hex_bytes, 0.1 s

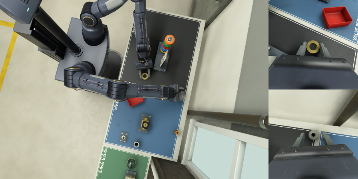R 327 1209 85, 70 71 1, 1 0 -100, 62. L 75 1232 214, 11 71 -70, -99 0 -16, 47. Base. Camera 1252, 0 100 9, 100 0 0

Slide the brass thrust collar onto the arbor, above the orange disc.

80080080080080080070083A7F07078878007889F8800800800
